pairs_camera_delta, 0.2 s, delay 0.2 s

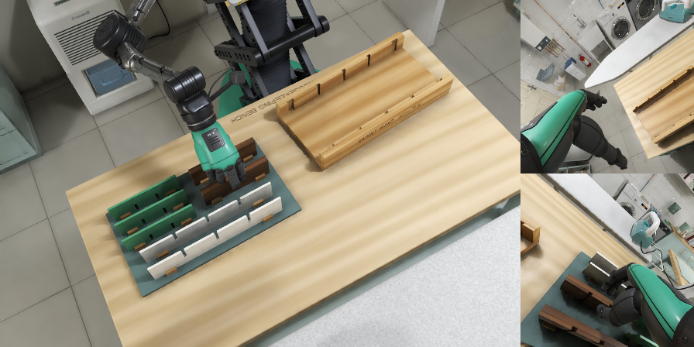R -61 -2 1127, 10 50 86, 48 73 -48, 24, tips 15 27 124, 24 66 126, 6 66 125, -10 40 66, -21 39 59. L 330 -508 1021, 9 50 86, -50 -73 47, 96, tips 15 12 123, 21 -106 124, 4 -106 125, -13 -107 122, -28 -104 102. Camera 1038, -9 -50 -86

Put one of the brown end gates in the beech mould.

R: position x=+2 y=+10 z=+16 rotation rx=+0.0 ry=+0.1 rz=+0.2 grip=-16 thumb thumb_x=+0 thumb_y=+8 thumb_z=+0 index index_x=+0 index_y=-10 index_z=+0 middle middle_x=+0 middle_y=-9 middle_z=+0 ring ring_x=+0 ring_y=+0 ring_z=-1 little little_x=+1 little_y=+0 little_z=+0 | L: position x=+0 y=+0 z=+0
